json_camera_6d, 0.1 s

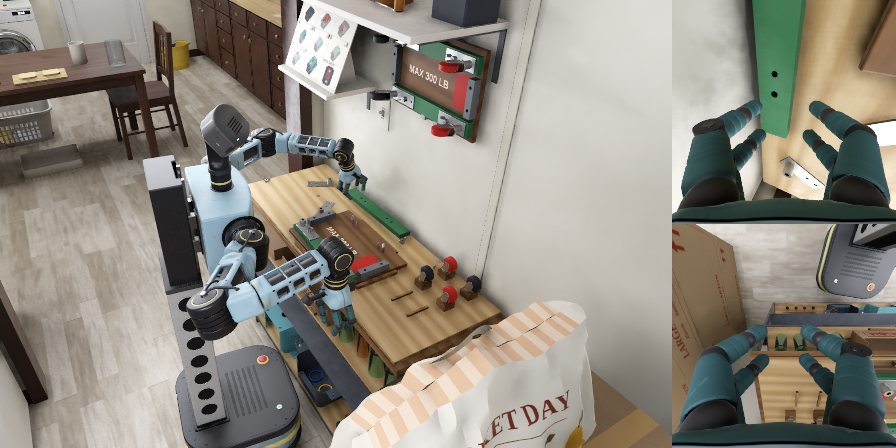R -1 252 1342, 0 82 57, -51 -49 71, 33, tips 19 -25 131, 19 25 131, -19 25 131, -19 -25 131. L 71 -135 2065, 20 60 78, -77 59 -25, 48, tips 19 34 132, 19 -30 132, -19 -29 132, -19 30 132. Base. Camera 1129, 1 -82 -57
{"right": {"position": [-0.001, 0.252, 1.342], "rotation": [-0.862, 0.288, -0.417, -0.507, -0.489, 0.710], "gripper": 0.033, "thumb": [0.019, -0.025, 0.131], "index": [0.019, 0.025, 0.131], "middle": [-0.019, 0.025, 0.131], "ring": [-0.019, -0.025, 0.131]}, "left": {"position": [0.071, -0.135, 2.065], "rotation": [0.608, 0.549, -0.574, -0.769, 0.586, -0.254], "gripper": 0.048, "thumb": [0.019, 0.034, 0.132], "index": [0.019, -0.030, 0.132], "middle": [-0.019, -0.029, 0.132], "ring": [-0.019, 0.030, 0.132]}, "base": [0.000, 0.000, 0.000]}

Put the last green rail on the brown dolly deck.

{"right": {"position": [0.000, 0.253, 1.342], "rotation": [-0.862, 0.287, -0.418, -0.507, -0.489, 0.709], "gripper": 0.033, "thumb": [0.019, -0.025, 0.131], "index": [0.019, 0.025, 0.131], "middle": [-0.019, 0.025, 0.131], "ring": [-0.019, -0.025, 0.131]}, "left": {"position": [0.085, -0.122, 2.049], "rotation": [0.651, 0.444, -0.616, -0.759, 0.398, -0.515], "gripper": 0.062, "thumb": [0.019, 0.039, 0.131], "index": [0.019, -0.039, 0.131], "middle": [-0.019, -0.039, 0.131], "ring": [-0.019, 0.038, 0.131]}, "base": [0.000, 0.000, 0.000]}
